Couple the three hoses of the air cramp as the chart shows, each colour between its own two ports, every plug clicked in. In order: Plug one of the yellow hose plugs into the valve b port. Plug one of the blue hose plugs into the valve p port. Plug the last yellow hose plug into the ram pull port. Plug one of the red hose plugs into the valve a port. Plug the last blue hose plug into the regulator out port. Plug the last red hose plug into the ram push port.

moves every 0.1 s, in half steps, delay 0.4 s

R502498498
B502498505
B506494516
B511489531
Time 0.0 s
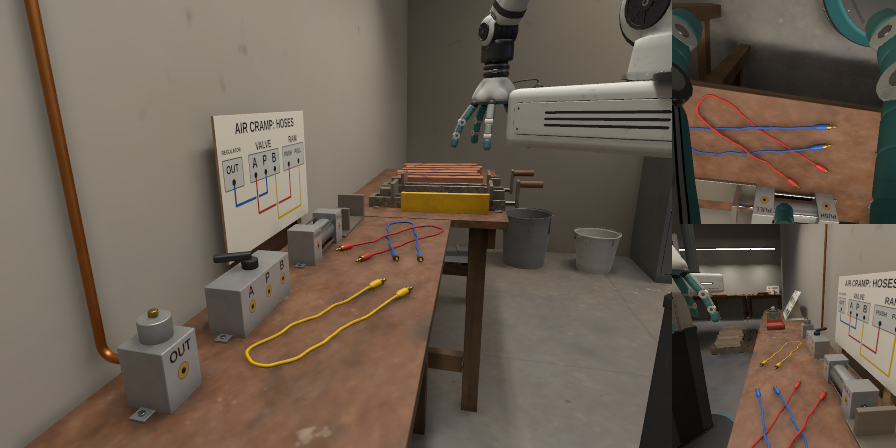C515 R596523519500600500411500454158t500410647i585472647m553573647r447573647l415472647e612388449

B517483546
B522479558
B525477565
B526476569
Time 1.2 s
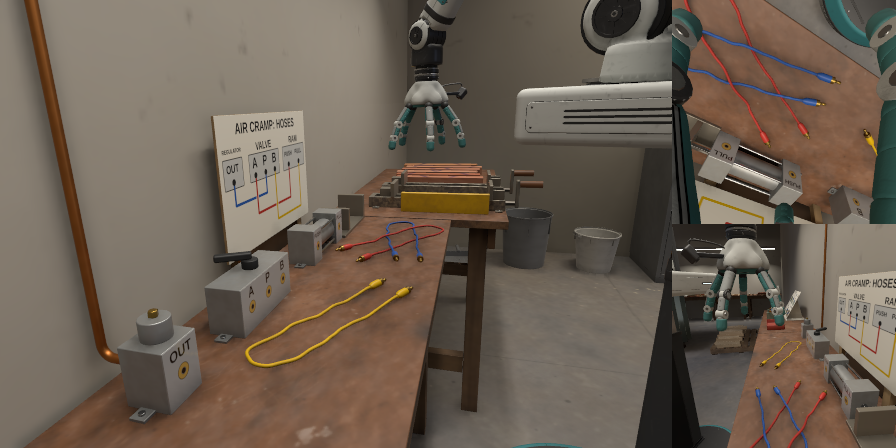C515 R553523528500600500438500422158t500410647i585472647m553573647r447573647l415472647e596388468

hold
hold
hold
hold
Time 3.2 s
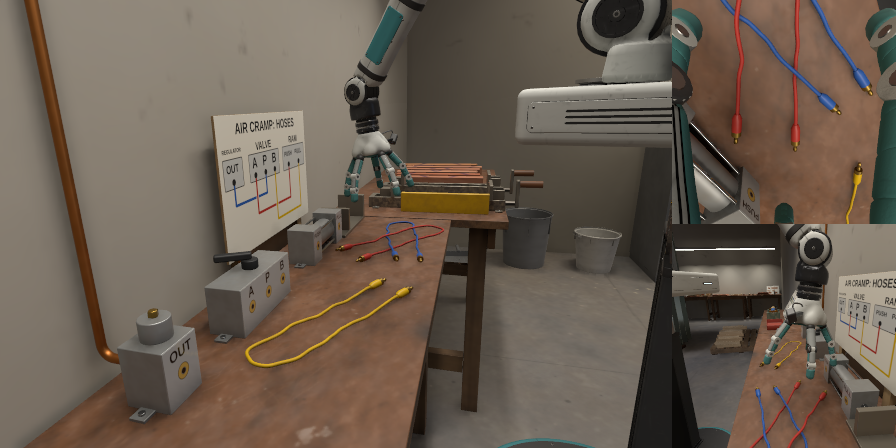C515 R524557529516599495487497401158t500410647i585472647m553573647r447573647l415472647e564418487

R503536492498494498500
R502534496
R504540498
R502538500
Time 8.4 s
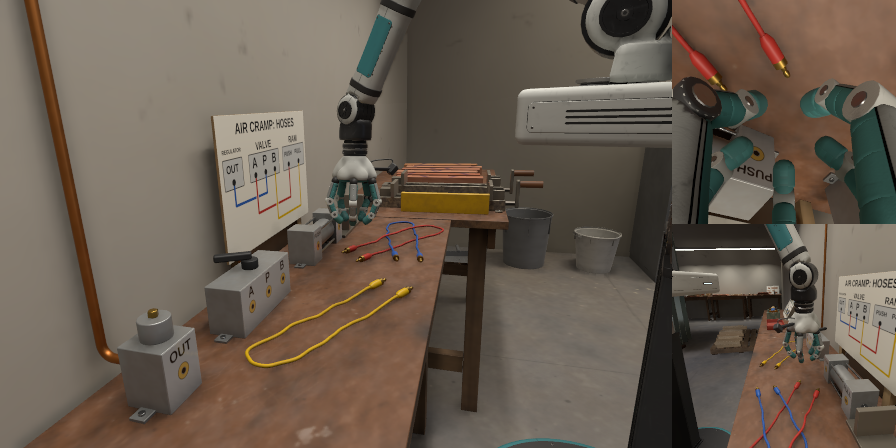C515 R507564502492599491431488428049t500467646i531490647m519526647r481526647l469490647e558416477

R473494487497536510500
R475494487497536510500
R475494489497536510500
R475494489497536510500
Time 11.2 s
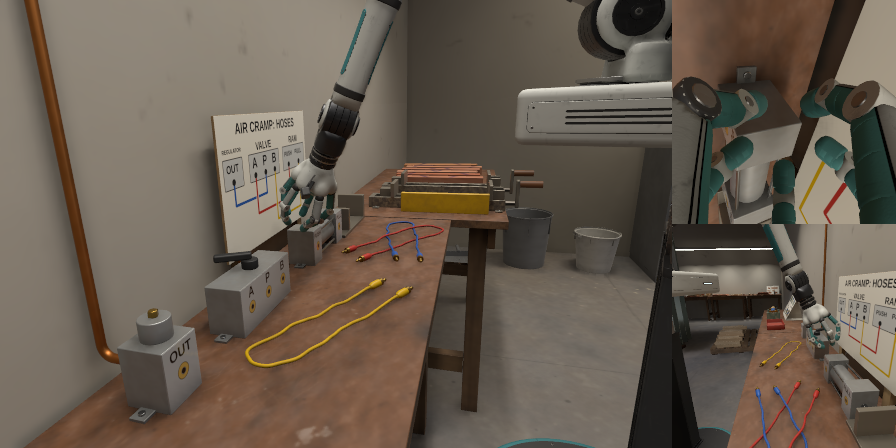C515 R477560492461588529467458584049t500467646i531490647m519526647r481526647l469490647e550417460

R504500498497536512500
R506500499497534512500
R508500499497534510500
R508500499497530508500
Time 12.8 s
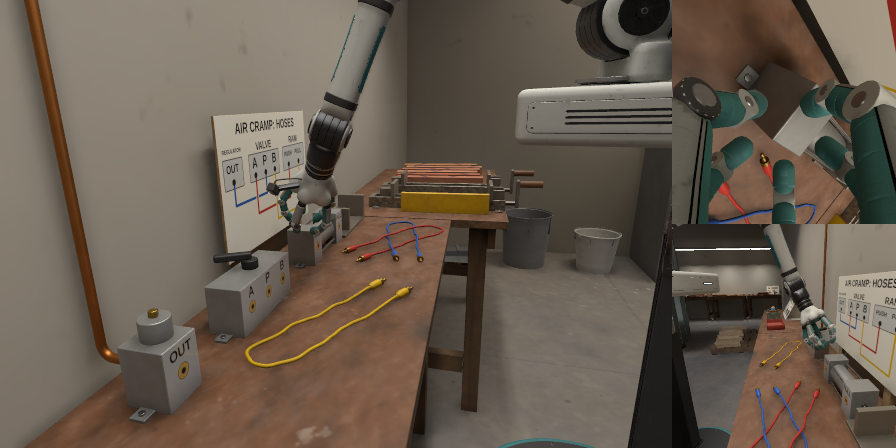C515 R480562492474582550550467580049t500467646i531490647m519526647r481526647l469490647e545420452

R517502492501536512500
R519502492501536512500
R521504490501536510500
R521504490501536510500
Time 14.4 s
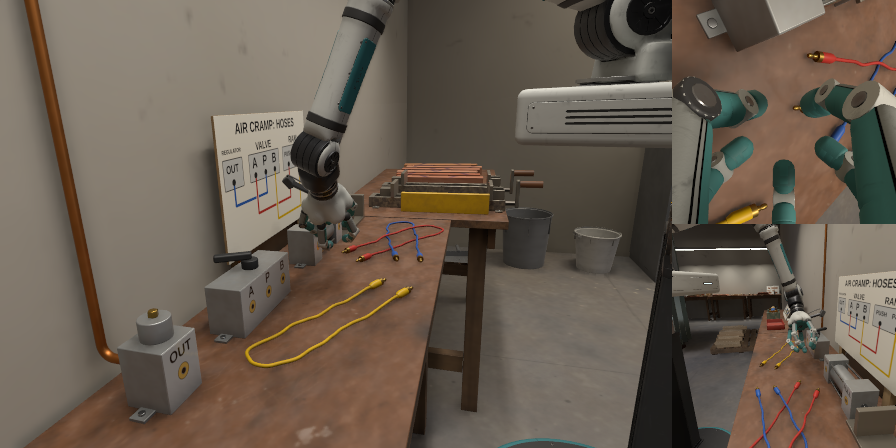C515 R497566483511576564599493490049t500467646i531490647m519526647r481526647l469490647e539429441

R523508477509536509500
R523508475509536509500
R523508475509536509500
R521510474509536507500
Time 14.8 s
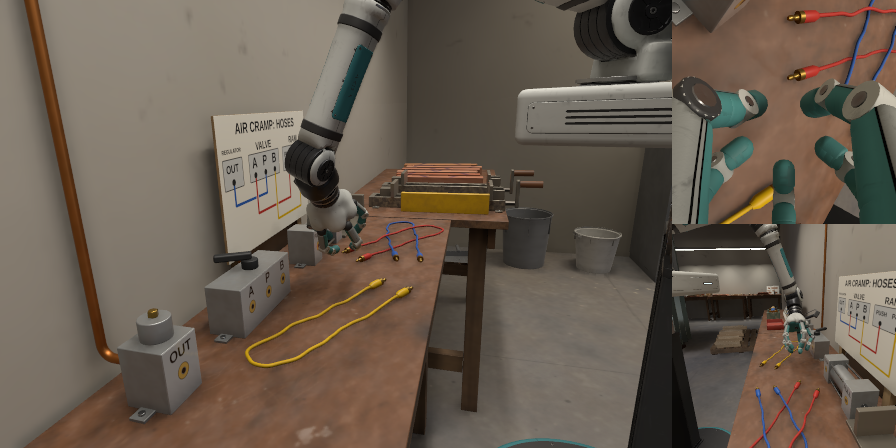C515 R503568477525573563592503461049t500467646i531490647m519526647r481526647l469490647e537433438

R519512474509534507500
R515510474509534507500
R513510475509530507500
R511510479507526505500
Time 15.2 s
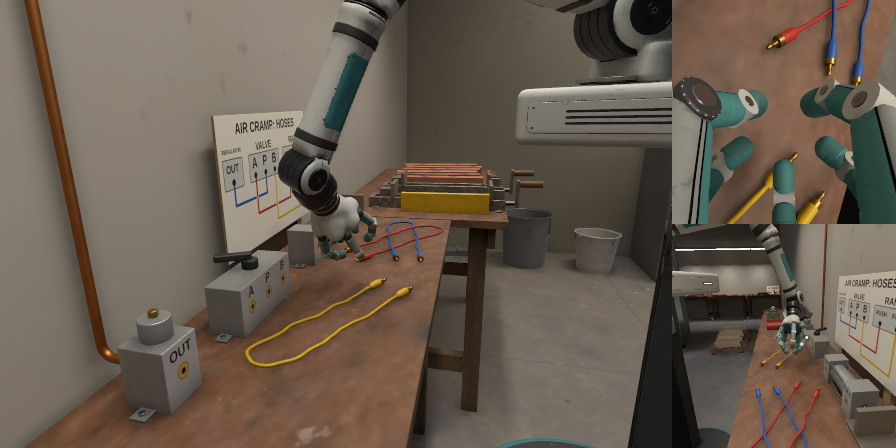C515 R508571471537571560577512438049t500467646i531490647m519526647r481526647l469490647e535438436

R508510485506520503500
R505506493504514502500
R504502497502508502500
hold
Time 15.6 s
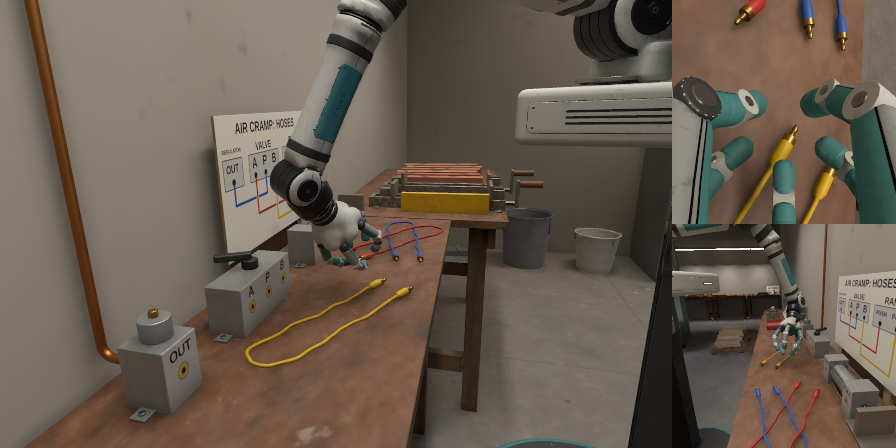C515 R510573466546569556563520425049t500467646i531490647m519526647r481526647l469490647e534441434

hold
R512506499
R522514499
R531522498500502500500
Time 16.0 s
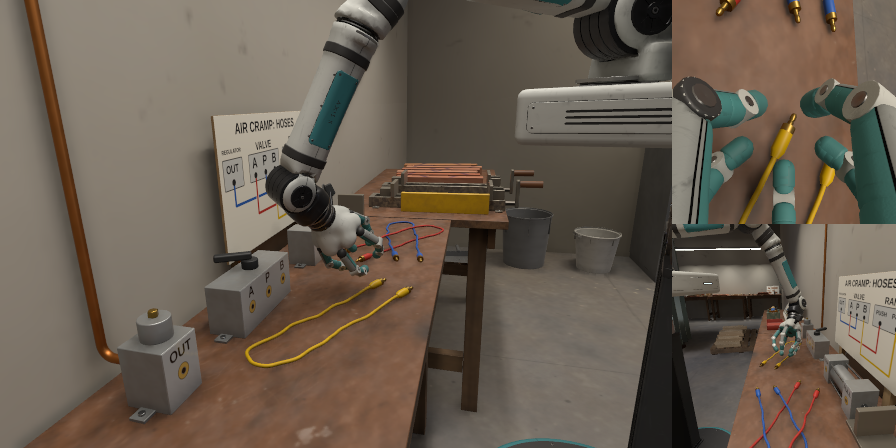C515 R511574464550568553555523420049t500467646i531490647m519526647r481526647l469490647e533444434

R533524496
R527526497
R518524498500502502500
R512522499
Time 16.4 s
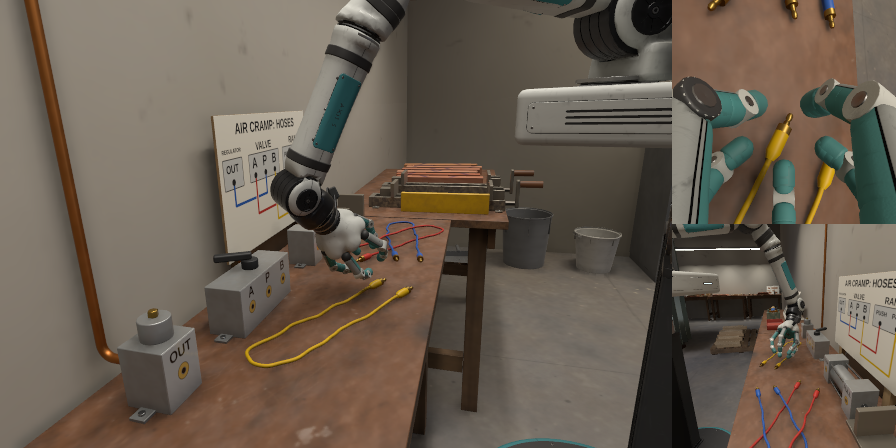C515 R514577464550568553554523419049t500467646i531490647m519526647r481526647l469490647e533445434

R506518501500500500500
R502516500
R502514500t500501500i498501500m499499500r501499500l502500500
R502508500t500505500i495502500m497496500r503496500l505502500
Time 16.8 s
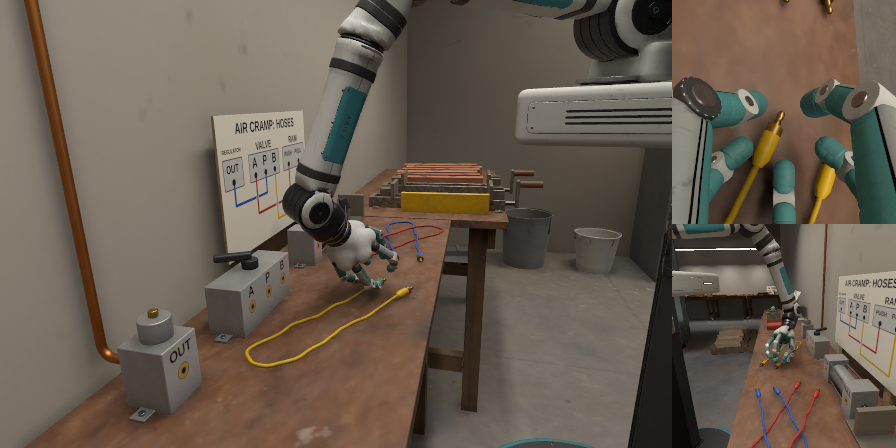C515 R518583464551568552553523419049t500467646i531490647m519526647r481526647l469490647e532449433

R504506500
R504506502t500505500i495501500m497496500r501496501l503502501
R504506502t500503499i494502498m497496498r501496499l503502499
Rt500513494i481506491m489485491r508485492l516507492
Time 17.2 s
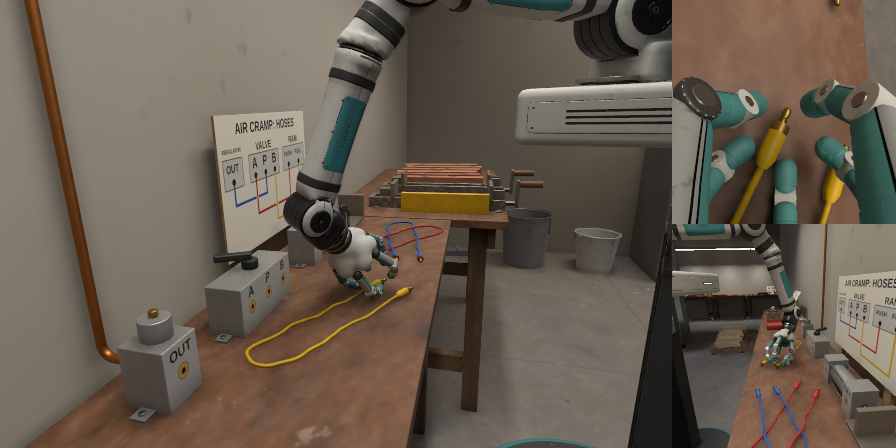C515 R518586463551568553554523419047t500468646i530490647m519526647r484525646l472490646e532451433

R506506501t500520489i472509483m483477483r514477484l525510484
Rt500525485i467511475m479472476r519471476l532513475
R502500500t500522485i473509476m483476477r517470472l531517472
Rt500513492i483507486m488483486r511476480l524516480
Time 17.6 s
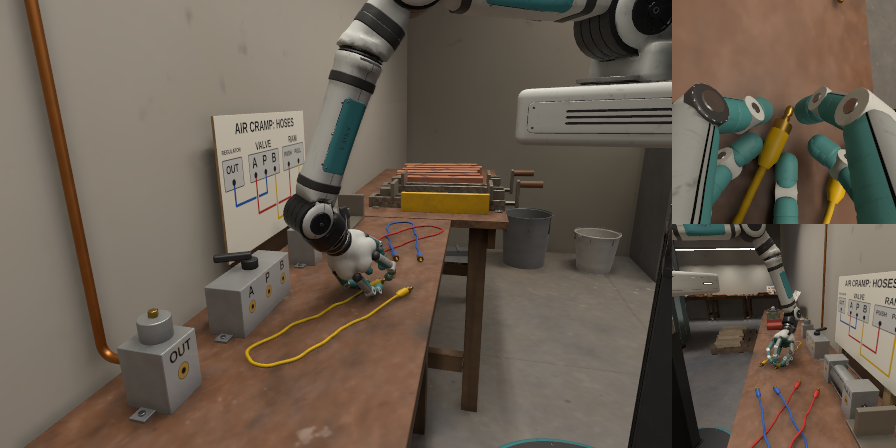C515 R518587463550569552554523419034t500474646i523493646m515521646r488520645l478491645e532452433

Rt500507496i491504493m491489492r507481487l517514487
R502498500t500501500i498502499m495495498r502487493l510511493
Rt500495502i506499503m499501502r497494498l502508498
Rt500490504i514497506m504508505r492501502l493505502
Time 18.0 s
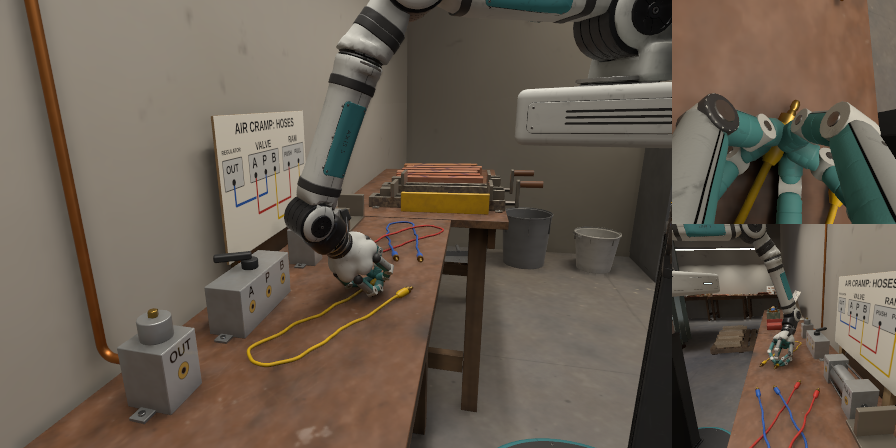C515 R519588464551568553554523419007t500489639i505498636m505508638r496514641l489490641e531453433

R502496500t500492505i513498507m503507506r492500503l493504503
R502484500t500500501i502501502m498500501r498493499l503506499
R502472500t500517491i479507486m487482486r510478485l522512485
R502464500t500528479i464511468m479470468r521467467l536516466
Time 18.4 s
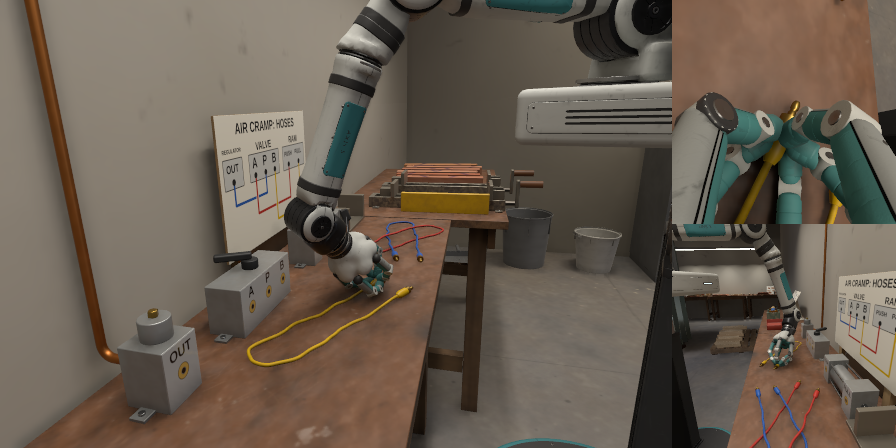C515 R518588464551568553554523419014t500484642i511496640m506510641r494516643l486491643e531453433

R504460500t500524482i469510471m482474471r519467467l534518466
R504460500t500514490i480507482m486481481r515473475l526519475
R502464500t500507495i487505490m491487489r512479483l520518483
R502478500t500501499i494502496m494492495r507485490l513515490
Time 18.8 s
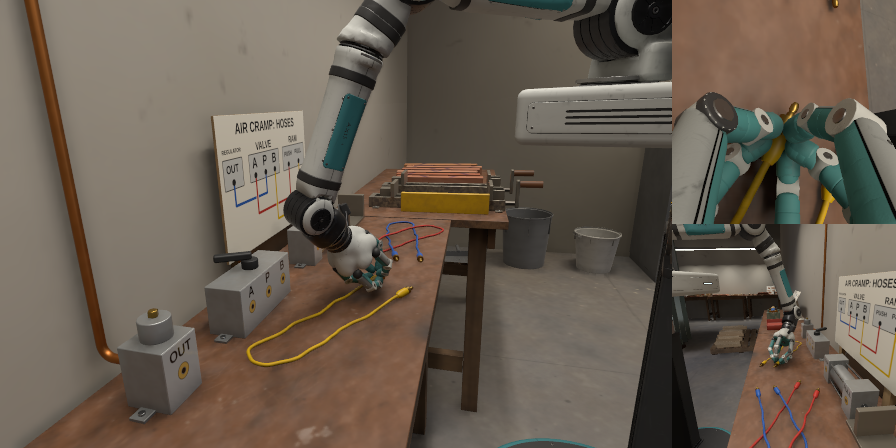C515 R518584464551568553554523419008t500488640i508497639m503507640r494515643l488490643e532450433

Rt500496502i502500501m498498500r502491495l505511496
Rt500490505i510498505m503505504r497498500l497508501
Rt500488505i513497506m505508505r495501501l493507502
Rr496500501
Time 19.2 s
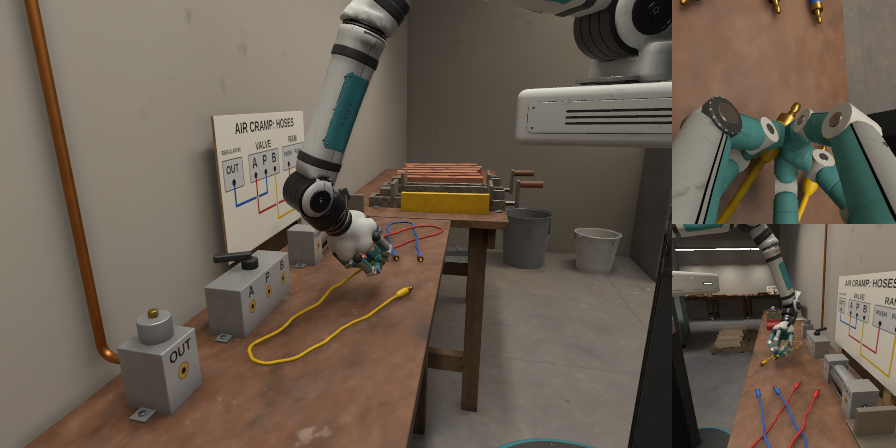C515 R518576464550568553554523419005t500491639i507498638m501507639r493513643l489488642e534443433

Rt500503499i496501498m498498498r503490495l507507495
Rt500519489i475508483m487481483r515475481l526512480
Rt500529479i462512466m480470467r523465464l538516464
Rt500523483i471509473m483476473r519467467l533519467
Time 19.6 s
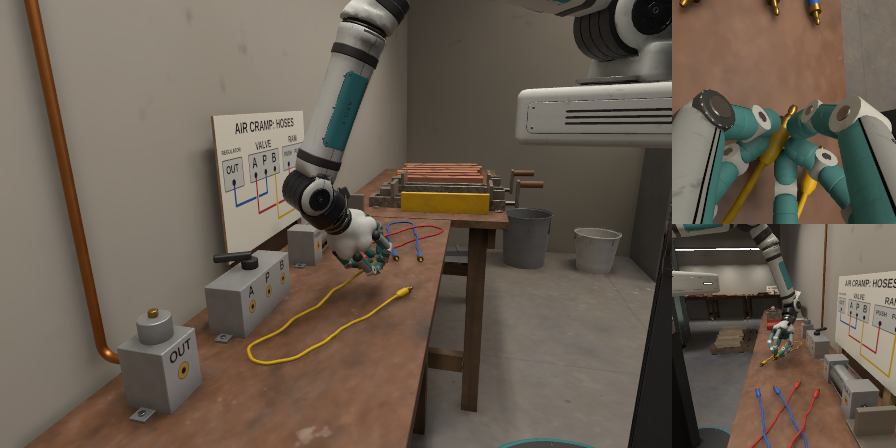C515 R518576464551568553554523419019t500480644i517496643m504511643r489517645l483491645e534443433

Rt500511492i481506484m488483483r516474476l526520476
Rt500503498i489502492m495490493r514481483l518519484
Rt500499501i495497498m508502507r508483487l514515489
Rt500508494i482500486m504498503r513471473l527519474
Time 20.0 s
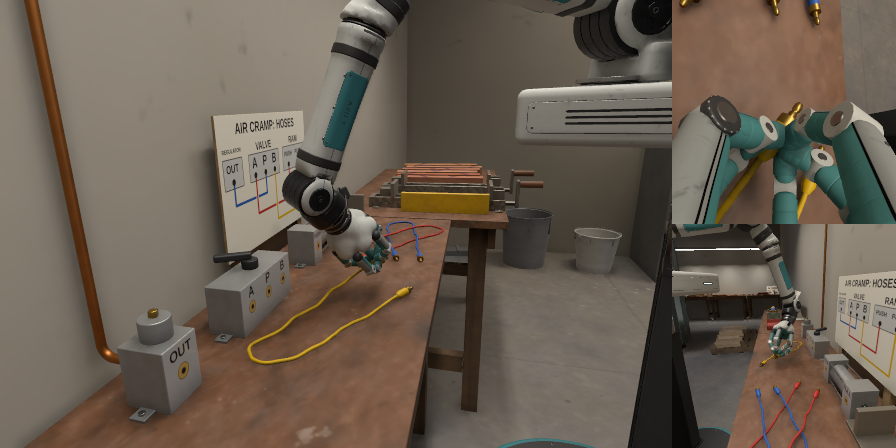C515 R518576464551568553554523419002t500492637i507500637m499505637r491512642l489487642e534443433

Rt500512491i477502481m501495498r515469469l530521468
Ri477502480m501494498
Rt500512491i477502480m502495498l530520468
Rm503496499
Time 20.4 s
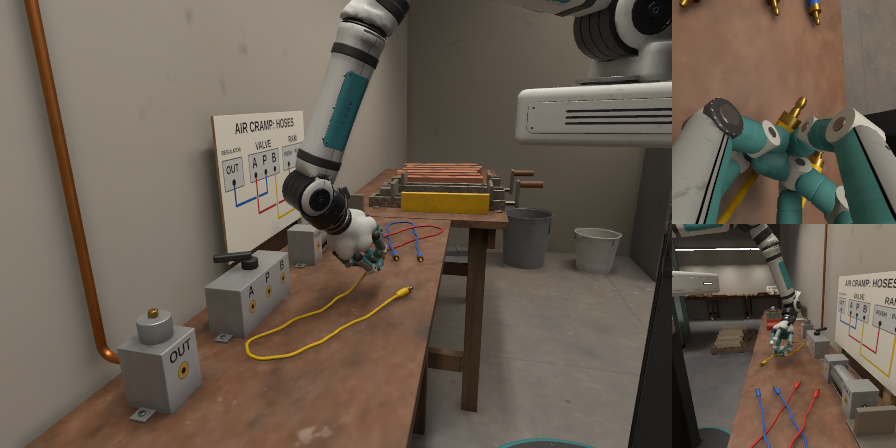C515 R518576464551568553554523419006t500494636i506504635m489494626r498513642l490489642e534443433

R500492498498494502500
R495486495496486502500i476502480
R487484492494476501500
R479488487494470501500t500512492m504496500r514468469
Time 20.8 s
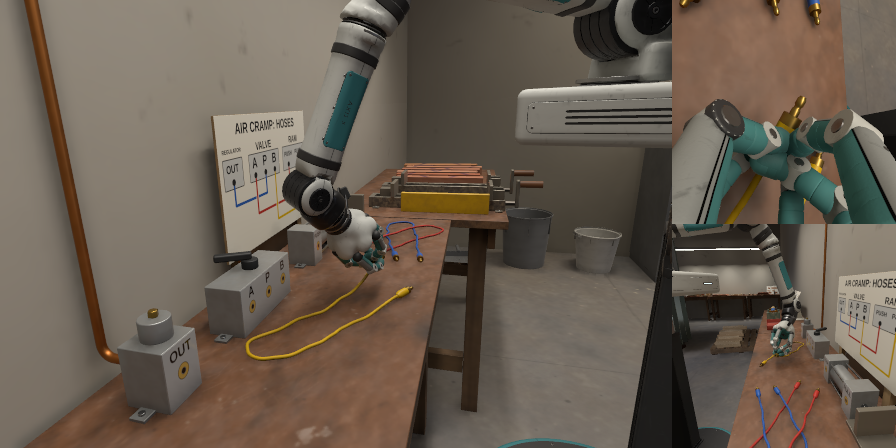C515 R518576464551568553554523419006t500495636i505505636m488493625r499514642l490490642e534443433

R475492487492466501500
R477496487492464501500i476501479m504495499
R479496487490464501500
R481496490490464501500m504495499
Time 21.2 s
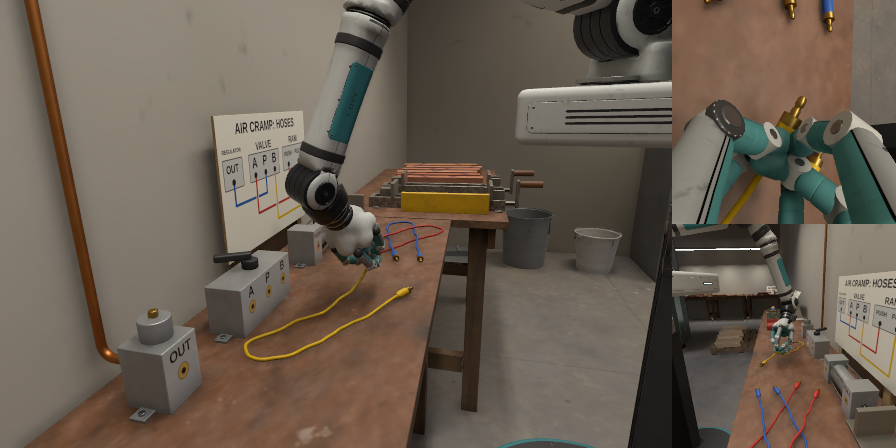C515 R516574462543570556564520426006t500496636i505505636m488493625r498514642l490490642e535439432

R483498490490464501500i476501479m504496500r514468469l530518469
R483498490492464499500i477501480
R483500490492464497500t500511492l530518470
R483500492490464497500
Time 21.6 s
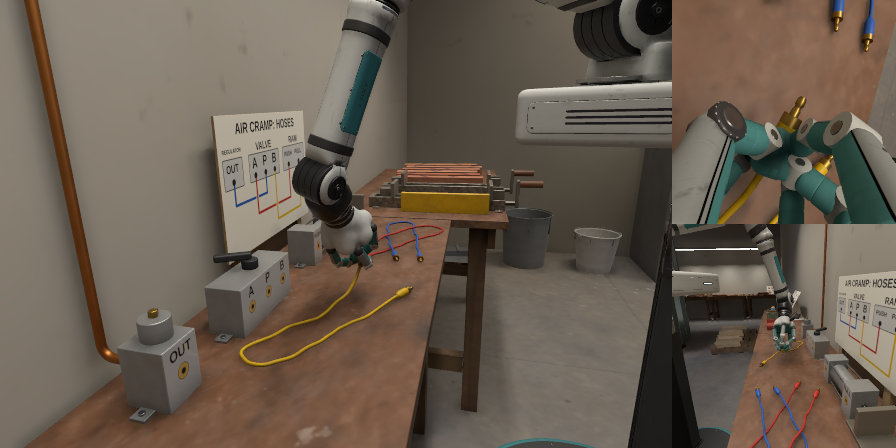C515 R509573459525575561583515447005t500496636i505505636m488494625r498515642l490491642e537434427

R483498492490464497500t500510492r514469470
R485498492492464497500i477500481
R485500490492464497500m505497501r513469471l529518471
R483500490493464495500i478500481
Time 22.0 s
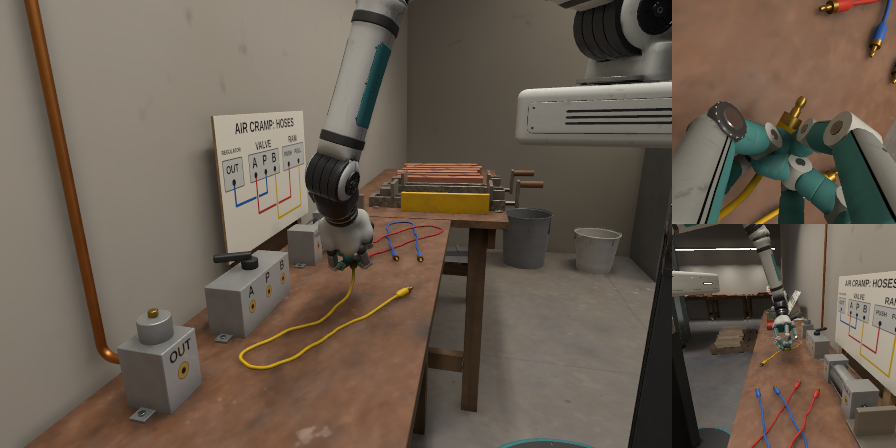C515 R504574457510579561595511471005t500496636i505505636m488494625r498515642l490491642e539431426

R483500492493464495500
R485500494493466495500
R483500494495466493500
R481500492495464493500
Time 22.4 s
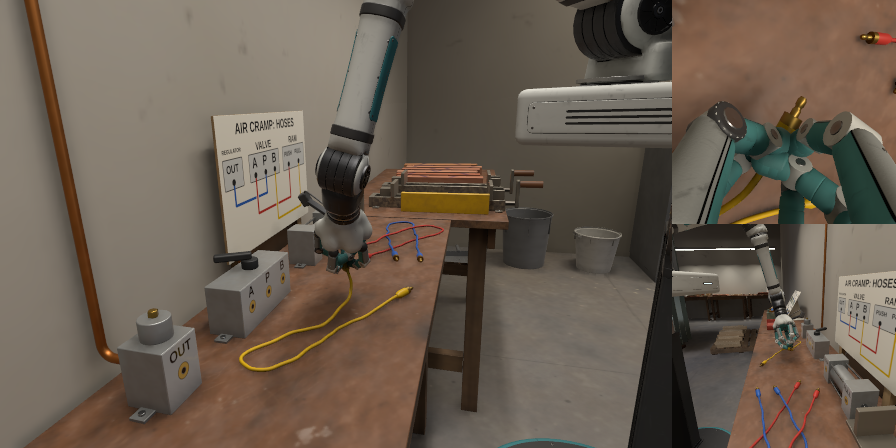C515 R501574455498582557600507494005t500496636i505505636m489494625r498515642l490491642e540429426

R483500492495464493500
R483500494495464493500
R481500494495464493500
R479502491497464492500
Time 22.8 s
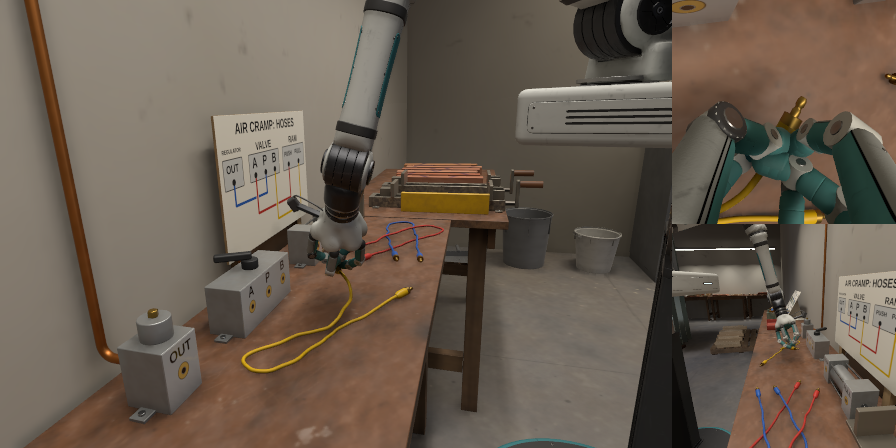C515 R495575453486585551597502523005t500496636i505505636m489494625r498515642l490491642e541427427

R479502491497464492500
R479504493497464492500
R478504495499468492500
R480504496501472494500
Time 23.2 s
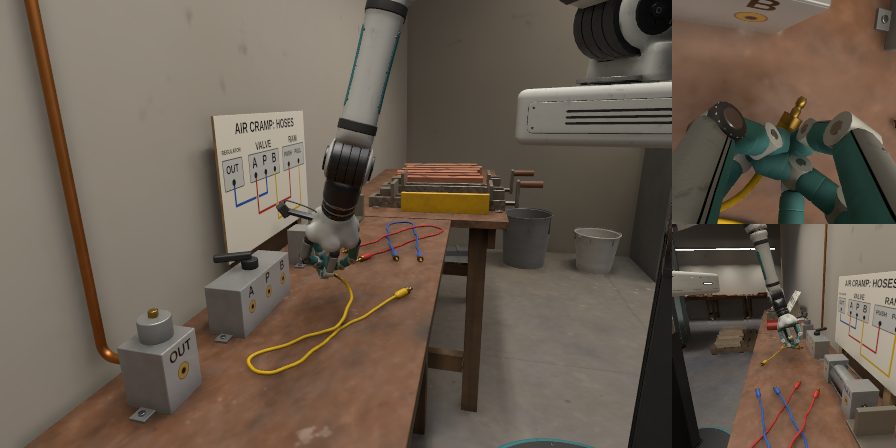C515 R490576451479588543587497549005t500496636i505505636m489494625r498515642l490491642e541426429

R480504496500476496500
R484506498498480496500
R490506501498484496500
R492504501500488498500
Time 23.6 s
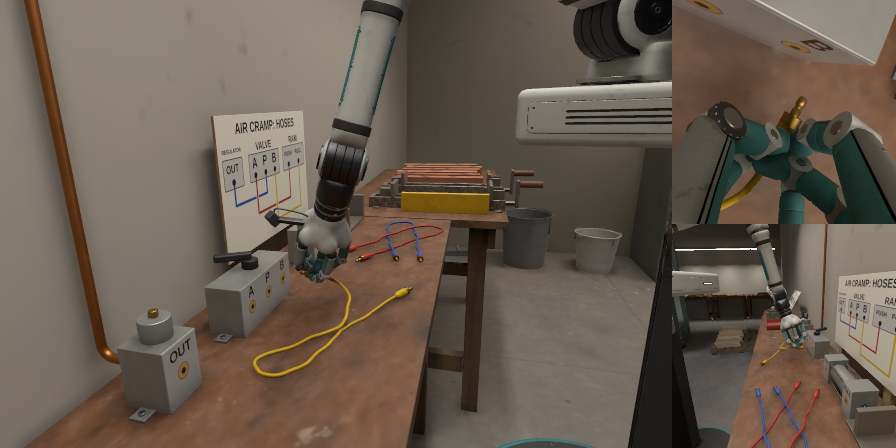C515 R485577450474589537572492569005t500496636i505505636m489494625r498515642l490491642e541427431

hold
R502498502500498500500
hold
R502498500
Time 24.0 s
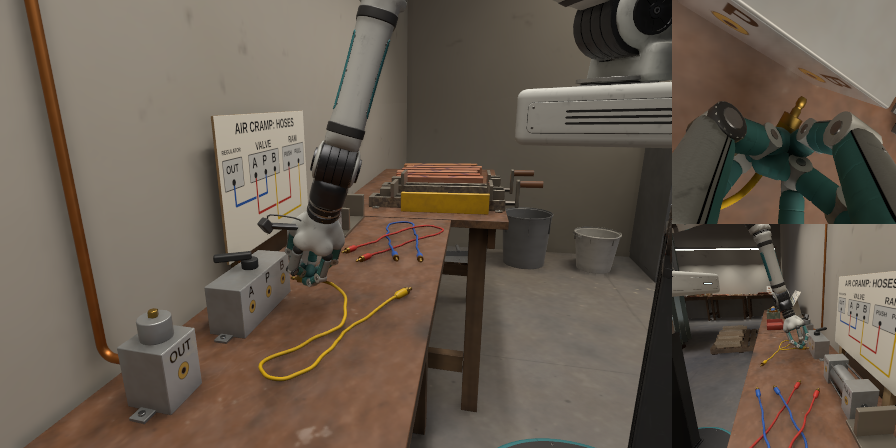C515 R481579449473590533563490577005t500496636i505505636m489494625r498515642l490491642e540429432

Ri477501480m504496500r514468470l530518470
R500498500502498502500t500511491i476501479m503495499r514468468l530518468
R498498502502494504500
R496500503502494504500i476501478
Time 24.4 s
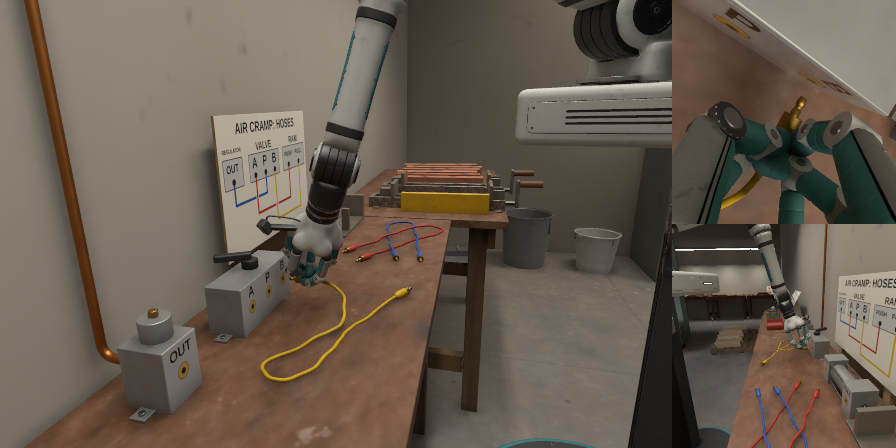C515 R481579449473590533562490578005t500496636i505505636m489494625r498515642l490491642e540429432

R493498505
R489498505500498502500
R489498505
R490498503
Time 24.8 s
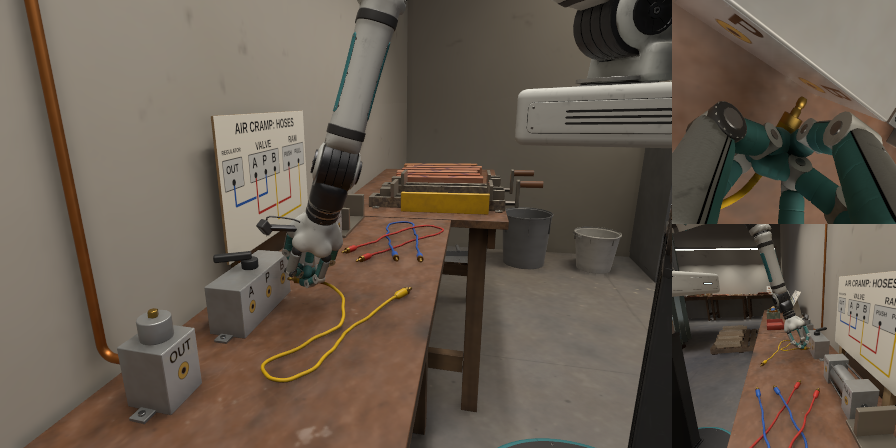C515 R480579450470589533560491579005t500496636i505505636m488494625r498515642l490491642e539429432

R490496503
R489496505
R487498505
R485498506
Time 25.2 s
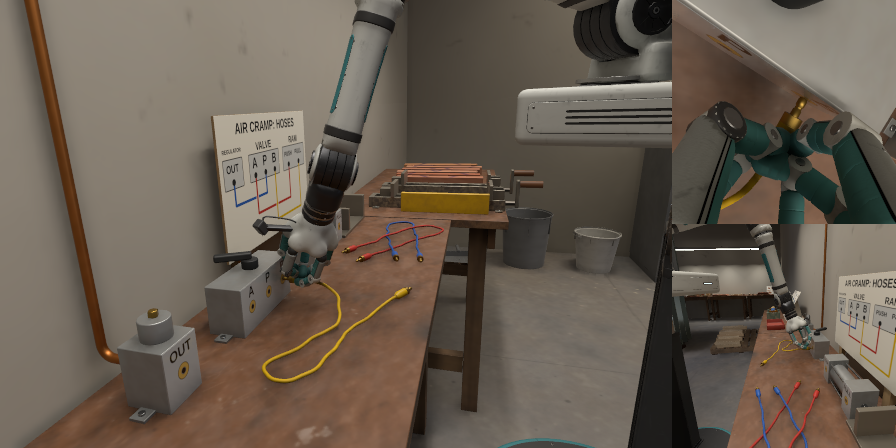C515 R478579451469589533559491580005t500496636i505505636m488494625r498515642l490491642e539430433

R481498506
R477498507
R475498509t500511491
R473498511r516467467
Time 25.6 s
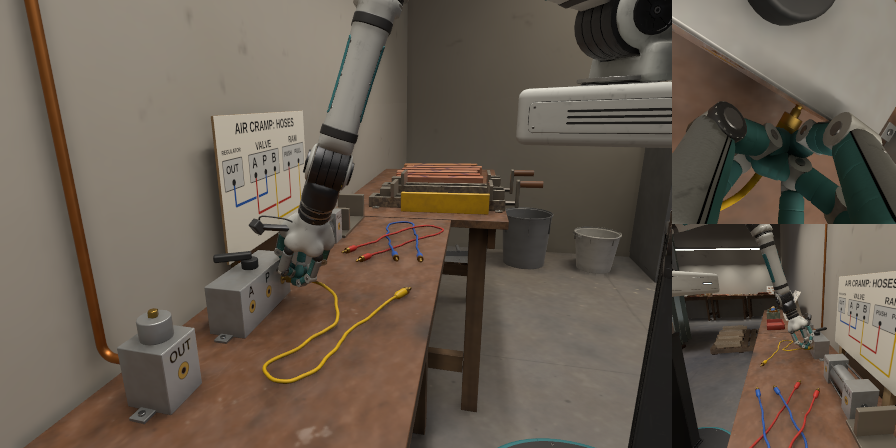C515 R476579451469589533559491580005t500496636i504506636m488494625r498515642l490491642e538431433

R468498512
Rl530519468
Ri481498480m505496501
R479498510m506497502
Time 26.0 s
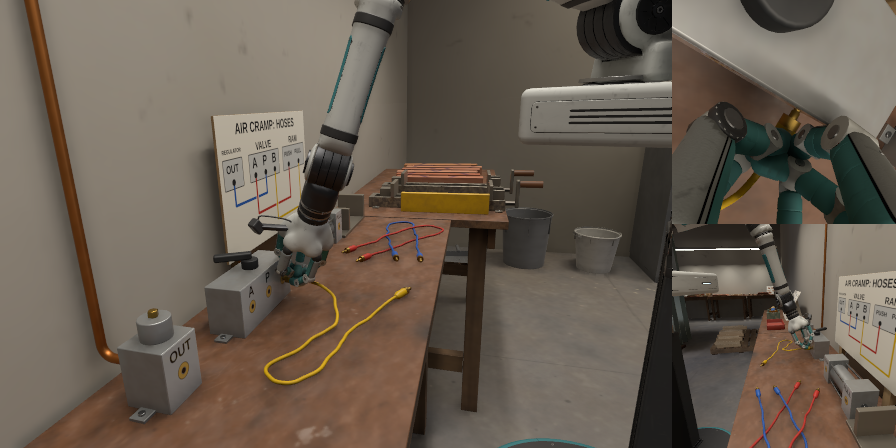C515 R475579451468589533559492580006t500497636i501508636m488494624r495515643l490490642e538431433

R487498508t500509492m506498503r520467465
R493498505t500508493i482497482m506499504r520467466l529519469
R500498504t500507495i483497484m507501506r519468469l527519472
R500498504t500503498i487495489m509504509r516472475l523517478
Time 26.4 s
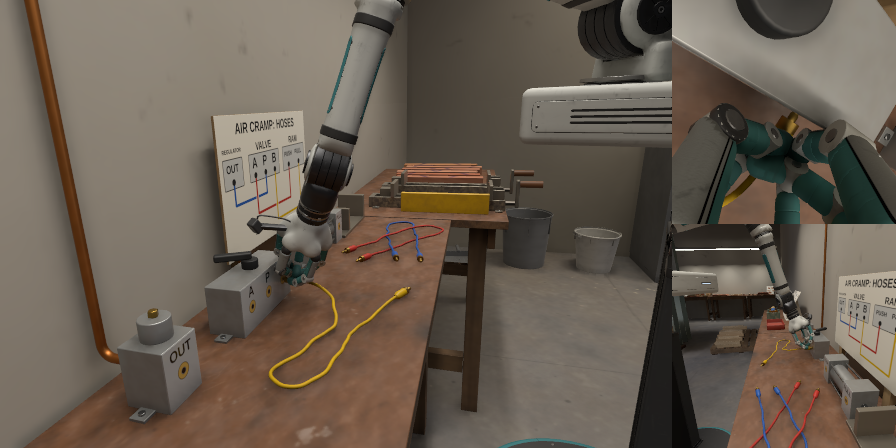C515 R475579451467588533559492580007t500498635i500509634m486492622r493515644l491490642e538432434

Rt500489511i515490513m518521525r499496503l496506505
Ri518487515
Ri520486515r499496502l498506503
Rt500493505i519485512m517513514l502505500
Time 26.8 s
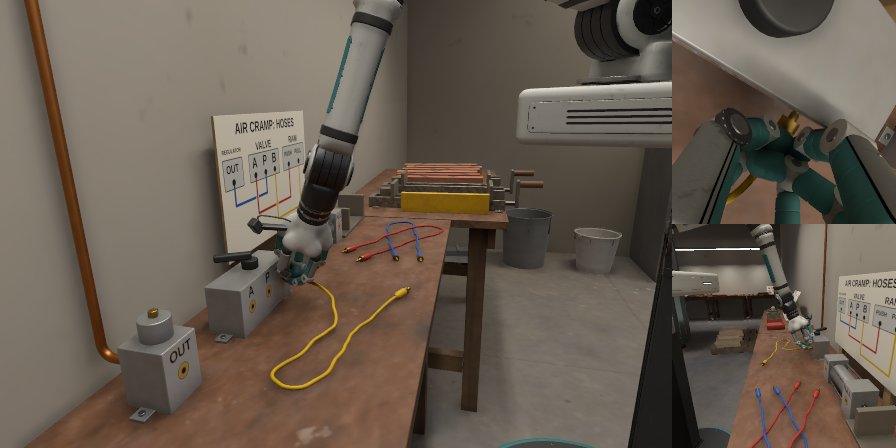C515 R475579451467589533559492580006t500498636i501509635m488491622r494515644l491490642e538431433

Rt500497501i517484508l502505499
R500500502500500500500t500498501i517483507m510509507l502506498
Ri517482507m510509507l502507498
Ri515482505m509507506l503508497
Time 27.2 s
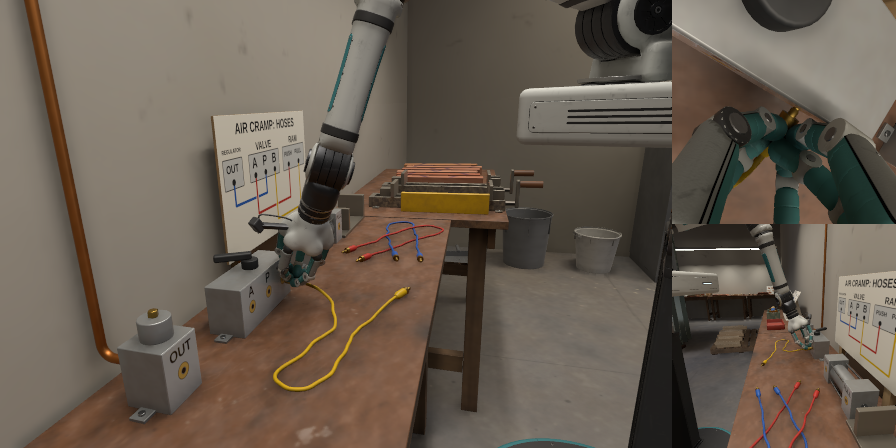C515 R476578451468589533559492580005t500489646i509505645m496502639r493515648l487490648e539430433

Ri514481505
Ri513480505l503509497
Rt500497501i514479504m507506504r500497498l502510497
R494498501498500504500t500494501i517477504m508508504r498500499l499509497
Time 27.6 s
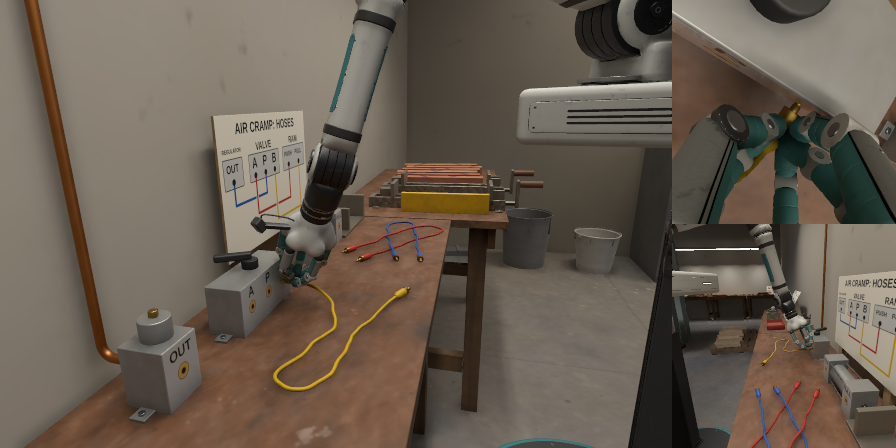C515 R477578451467588533560492580006t500489646i513503647m501506642r492514648l487490648e539430433

R495496495497500510500t500490501i522475503m510510504r496503499l495509497
R495494491498500514500t500488501i527474502m509510502r494506499l490508497
R497490490498500520500t500489500i533477500m508510500r490508498l486505497
R495488489495500524500t500489500i536478499m508510500r489511498l485497500
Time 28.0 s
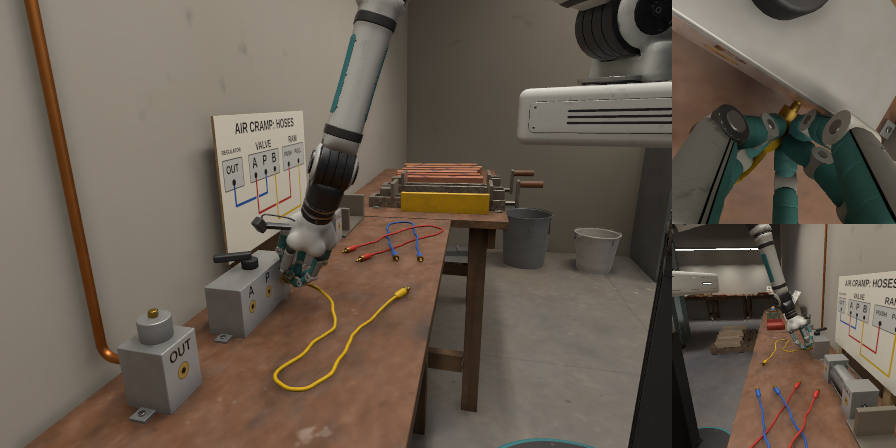C515 R477578450466588533561494579011t500487646i513498646m505510645r491514648l486491647e539430433

R493488491495500524500t500492499i536484500m506508500r492509499l490492502
R493490491497500524500t500495500i531489502r496505501l495492503
R495494491497502524500i527493504r500501501l499495502
R497492492497502522500i523495505r501499501
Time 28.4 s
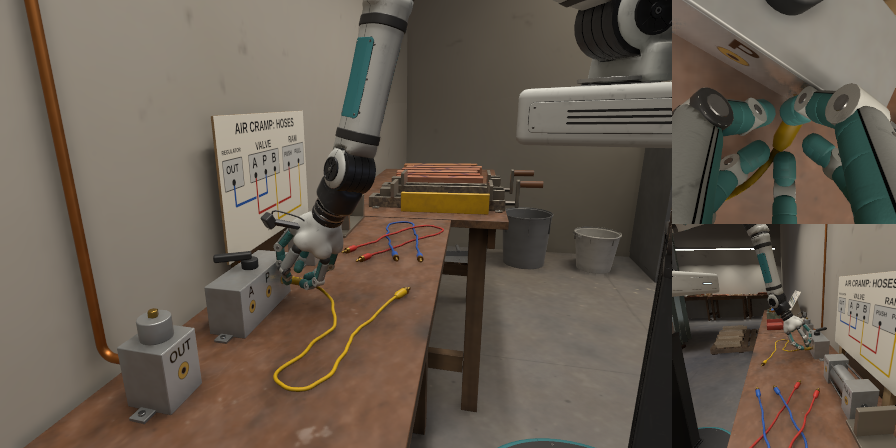C515 R478578448455584532561502579034t500474647i519484643m514520646r485521646l476499644e539429432

R497492492498502520500i519497506
R499494492498502516500i503504504r501496500
R501494492499500512500i483514501r502494499
R499496494i479514499r502492499
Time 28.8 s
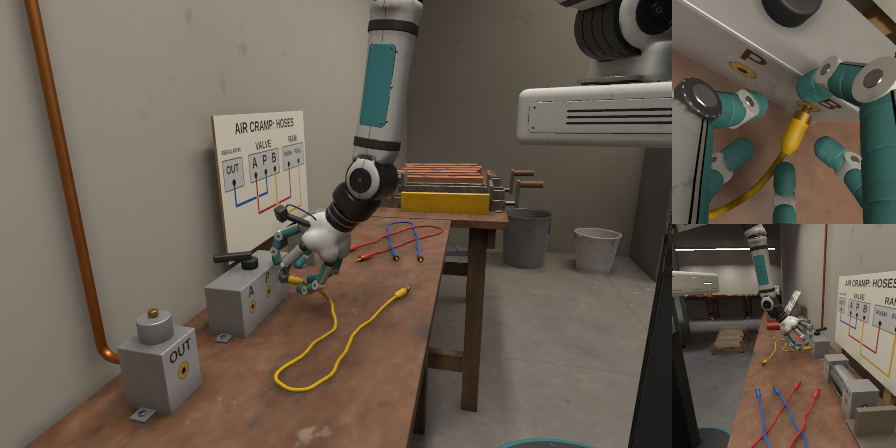C515 R478575445440574530559516579051t500468647i543476644m519526646r480530647l469490646e539430429

R498498496500500504500i484510498r503490498
Rr503489498
Rr503488497
Ri498501500r503487496
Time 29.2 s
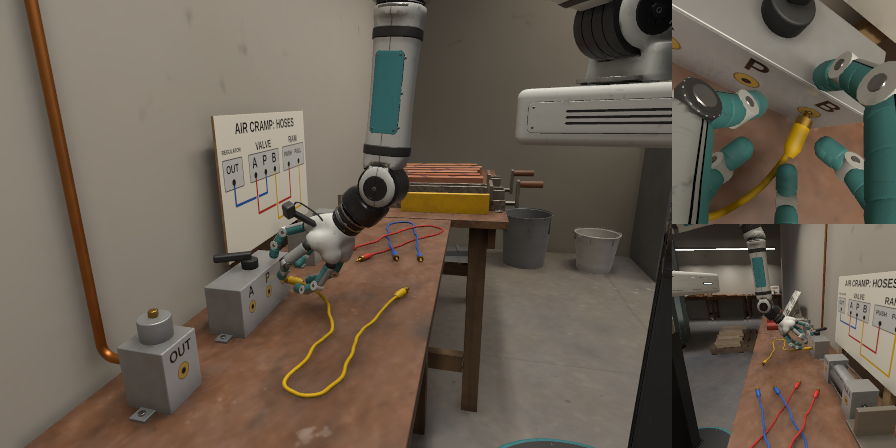C515 R478575444435570530559521578053t500468647i540485648m519526646r479533648l469490647e539431428

Rt500498500i500501500m501501500r502488496l499499500
R503496492496496498500t500495500i504499500m503504500r499491496l495498500
R510494485495494493500t500492500i508498500m505507500r496494496l492497500
R519496478493490489500t500490500i510497500m506509500r493502498l490497500
R527500475492488483500t500489500i511496500m507510500r492513501l489496500
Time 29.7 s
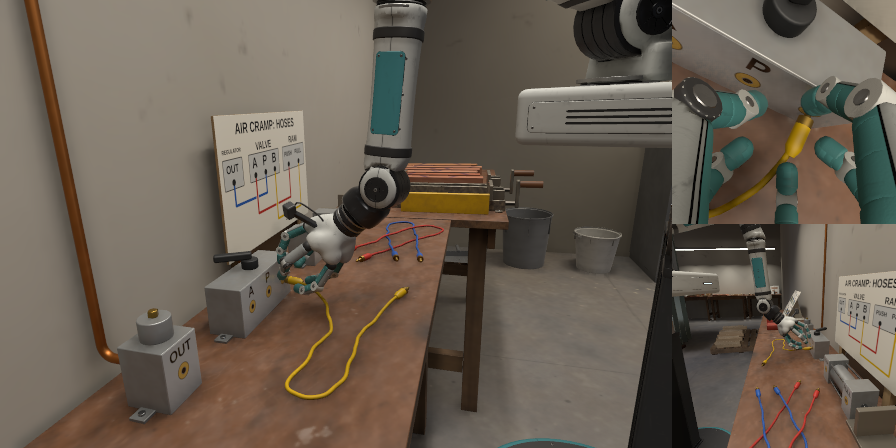C515 R478575444435569530559522578052t500468647i532489646m519526646r480531648l469490647e539431428

R527500475490488481500t500489500i511496500m507510500r492516502l489496500
R529502477490488479500t500489500i511496500m507510500r493515502l489496500
R527502479490488479500t500489500i512496500m507509500r493513501l489496500
R527504479490488479500t500489500i512496500m507509500r493511500l488497500
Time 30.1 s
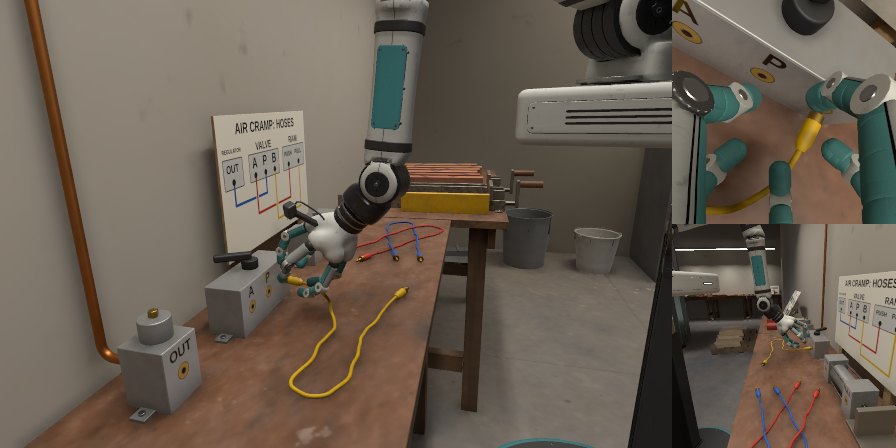C515 R480575441437574525556521580060t500460647i538488646m523532646r477525644l462488647e540429428

R528504481490488479500t500488500i512497500m507509500r493510500l488497500
R530502484492488479500t500488500i511497500m507510500r493510500l488497500
R530500486492488479500t500489500i511497500m507510500r493510500l489496500
R530500487492488479500t500489500i511496500m507510500r493510500l489496500
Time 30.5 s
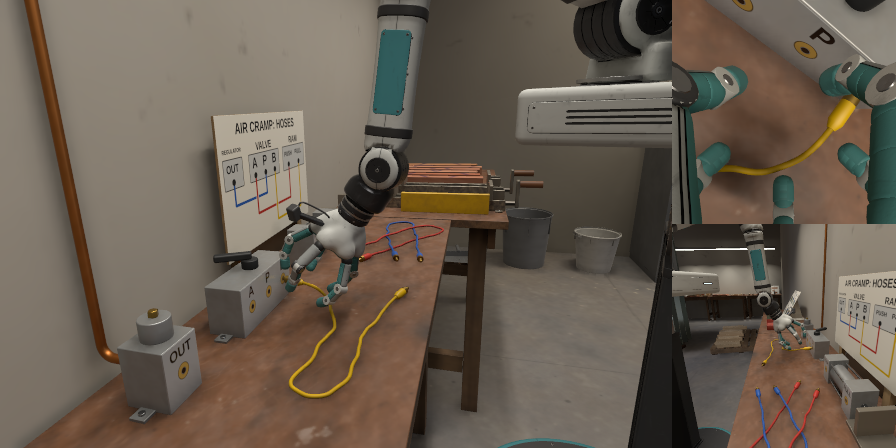C515 R486576434449585514551517584095t500444647i553483647m532545647r468544647l448483647e543423429

R531500490493488477500t500489500i511496500m507510500r493510500l489496500
R531498492495488477500t500489500i511496500m507509500r493510500l489496500
R525496497496492483500t500489500i511496500m507509500r493509500l489496500
R516496500497494490500t500489500i511497500m507509500r494509500l490497500
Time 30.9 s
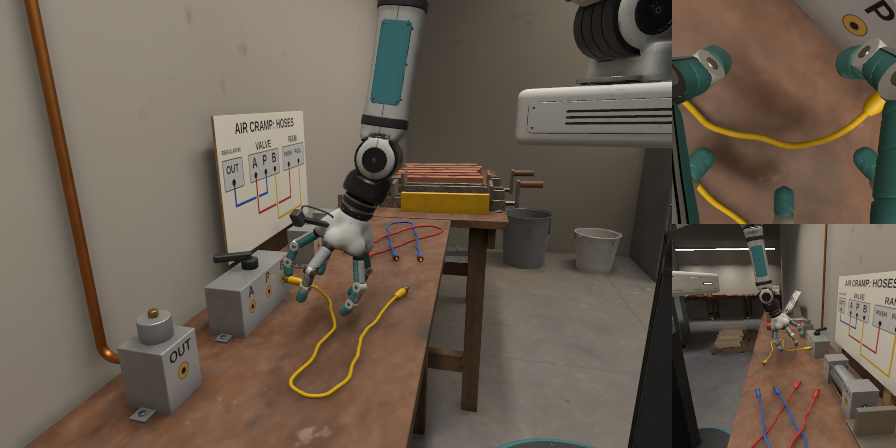C515 R493577430462593504546515587124t500430647i566479647m541556647r459556647l434479647e544420431

R512498497497496492500
R512498497497496492500l497499500
R514498498497496494500
R516496500497494492500
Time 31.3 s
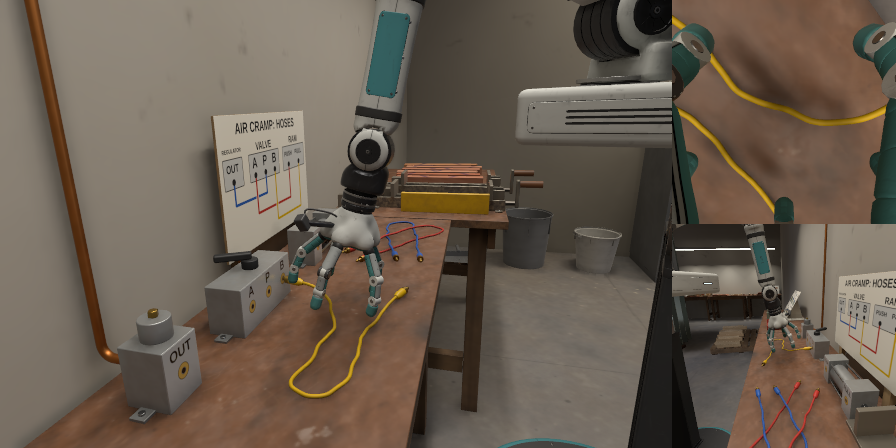C515 R498577429476597499541511590154t500415647i581474647m550569647r450569647l419474647e545419432

R524494501496492485500
R530492504494490479500
R534490506495488477500
R531488510497488477500
